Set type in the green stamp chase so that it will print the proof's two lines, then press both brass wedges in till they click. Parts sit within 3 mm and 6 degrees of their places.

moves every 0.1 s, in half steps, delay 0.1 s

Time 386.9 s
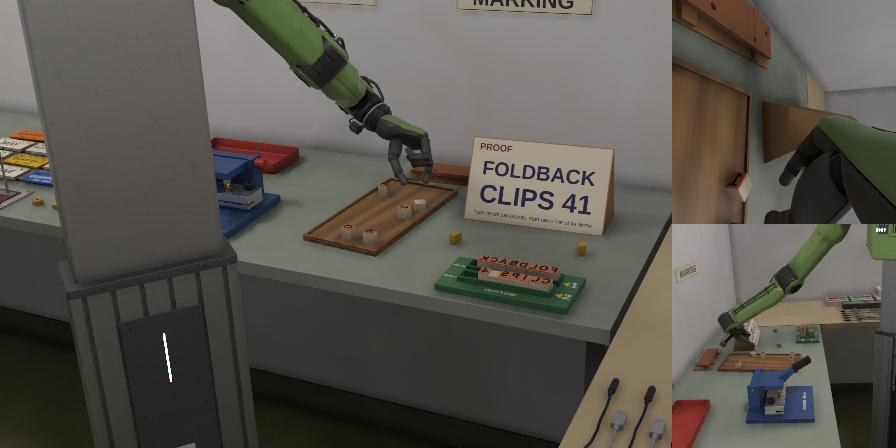C524 R526687715506571430600500508016t515525624i515569625m507543574r490540566e481614685

R500514500
hold
R500498500
hold
hold
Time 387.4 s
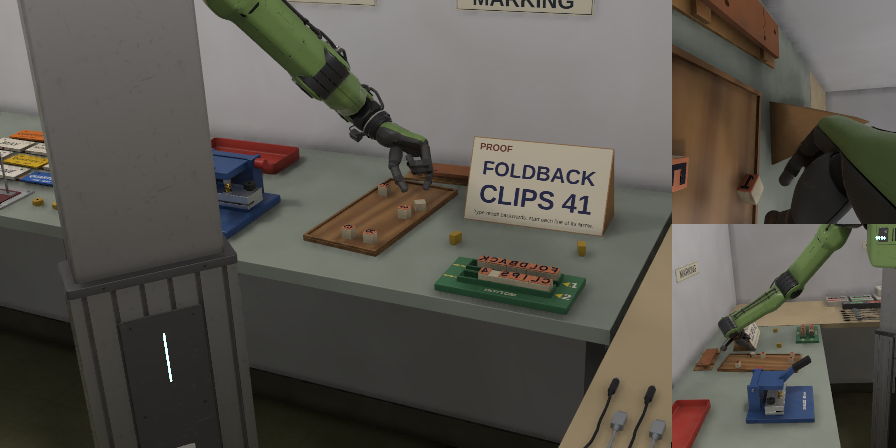C524 R526689716506571429600500508016t515525624i515569625m507543574r490540566e481617685

R505508497502502501500
R509516496
R509518496504502499500
R507516496504502499500
R505516497504502499500
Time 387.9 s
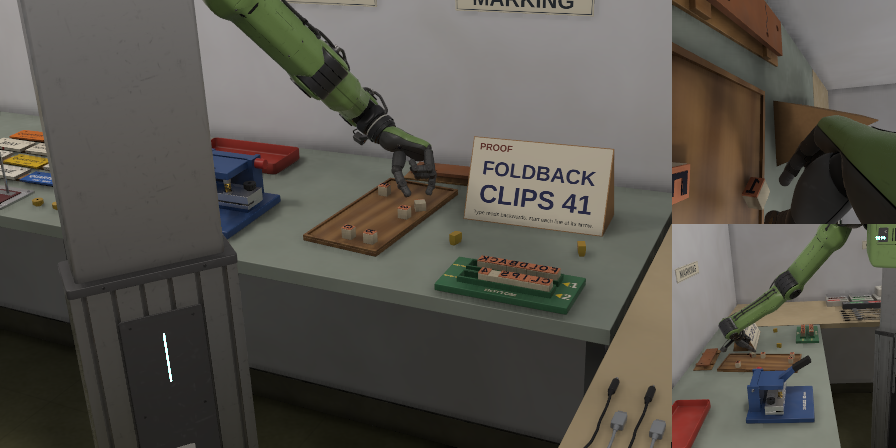C524 R528692715505572431600500507016t515525624i515569625m507543574r490540566e481617686

R502516499506500502500
R500518500506500502500
R500518500506500500500
R500516500506500500500
R501514498
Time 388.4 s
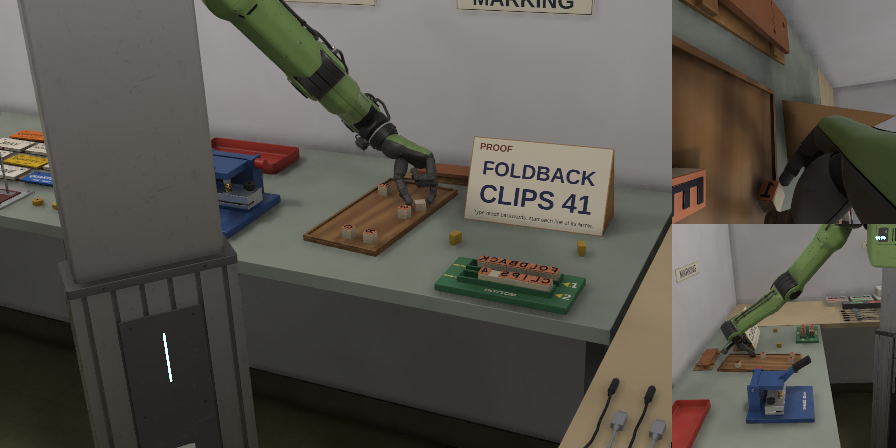C524 R528697715504576435600500507016t515525624i515569625m507543574r490540566e479618687

R500508500502500501500
hold
Ri499501500
Rt500503500i499497500
Rt500504500i500496500
Rt500504500i500495500
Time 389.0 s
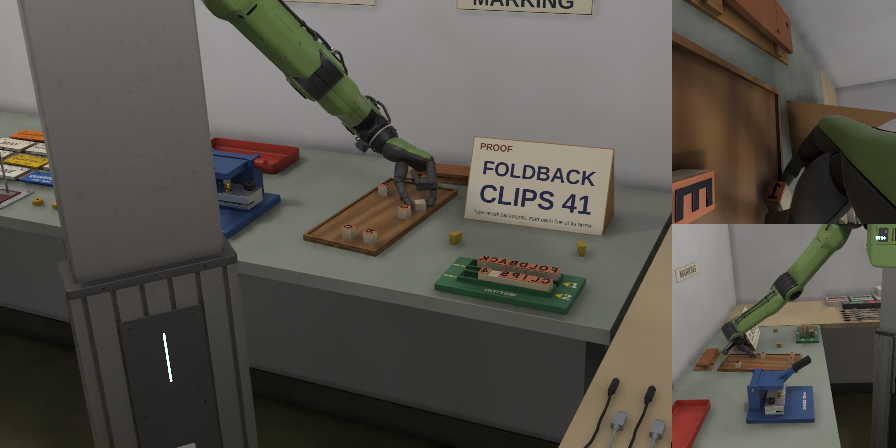C524 R528698715504576436600500507014t515526624i515567625m507543574r490540566e479618687

Rt500504500i501495500
Rt500504500
Rt500502499i500497499
Rt501506498i501493498m500500499r500501498
Rt501510497i501489496m500500497r500500497
